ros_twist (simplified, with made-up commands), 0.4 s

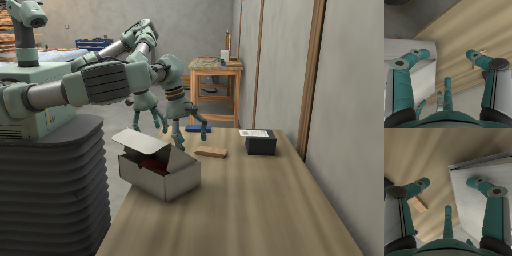R 556 -37 143, 27 1 -96, -95 -13 -27, 80, tips 0 -48 147, 42 25 146, -41 24 147. L 417 101 130, 28 6 -96, 0 100 6, 80, tips 0 48 147, 42 -24 147, -41 -24 147. Base. Camera 637 -989 503, -7 95 -31, 100 8 1

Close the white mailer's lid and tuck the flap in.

right_twist: {linear: {x: 0.000, y: 0.000, z: 0.000}, angular: {x: 0.00, y: 0.00, z: 0.00}}
right_gripper: {position: 0.083}
right_thumb: {thumb_x: 0.000, thumb_y: 0.000, thumb_z: 0.000}
right_index: {index_x: 0.000, index_y: 0.000, index_z: 0.000}
right_middle: {middle_x: 0.000, middle_y: 0.000, middle_z: 0.000}
left_twist: {linear: {x: 0.005, y: -0.013, z: -0.085}, angular: {x: 0.00, y: 0.00, z: 0.00}}
left_gripper: {position: 0.080}
left_thumb: {thumb_x: 0.000, thumb_y: 0.000, thumb_z: 0.000}
left_index: {index_x: 0.000, index_y: 0.000, index_z: 0.000}
left_middle: {middle_x: 0.000, middle_y: 0.000, middle_z: 0.000}
cmd_vel: {linear: {x: 0.000, y: 0.000}, angular: {z: 0.000}}
